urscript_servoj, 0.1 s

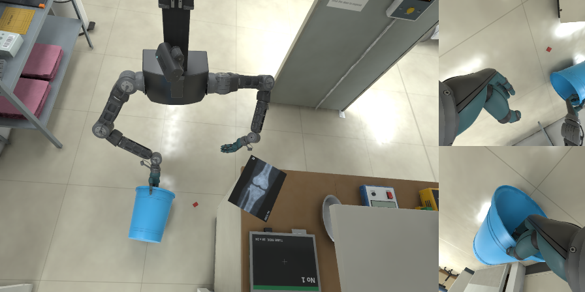R joints 29 37 -81 97 -21 -65 -82, 512 -176 251, 99 -14 0, 0 0 -100, 0, tips 15 41 124, 22 53 125, 4 55 125, -12 56 120. L joints -54 66 13 111 115 -57 71, 255 303 325, -2 -100 -9, -4 -8 100, 39, tips 15 -19 124, 21 -73 126, 4 -73 125, -12 -74 122. Torso joints 33. Base. Camera 940 -32 1910, -40 18 -90, 10 98 15
servoj([0.4989, 0.6482, -1.4106, 1.6933, -0.3657, -1.1351, -1.4239]) # right
rq_move(255) # right
set_thumb([0.015, 0.041, 0.124]) # right
set_index([0.022, 0.053, 0.125]) # right
set_middle([0.004, 0.055, 0.125]) # right
set_ring([-0.012, 0.056, 0.120]) # right
servoj([-0.9341, 1.1512, 0.2207, 1.9383, 2.0004, -0.9922, 1.2391]) # left
rq_move(151) # left
set_thumb([0.015, -0.019, 0.124]) # left
set_index([0.021, -0.073, 0.126]) # left
set_middle([0.004, -0.073, 0.125]) # left
set_ring([-0.012, -0.074, 0.122]) # left
set_torso([0.033])
set_base([0.000, 0.000, 0.0000])

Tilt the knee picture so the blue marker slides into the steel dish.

servoj([0.4875, 0.6476, -1.4155, 1.6911, -0.4152, -1.1395, -1.3958]) # right
rq_move(254) # right
set_thumb([0.016, 0.063, 0.115]) # right
set_index([0.019, 0.035, 0.116]) # right
set_middle([0.004, 0.047, 0.122]) # right
set_ring([-0.012, 0.053, 0.119]) # right
rq_move(150) # left
set_ring([-0.013, -0.075, 0.121]) # left
set_base([0.000, 0.000, 0.0002])
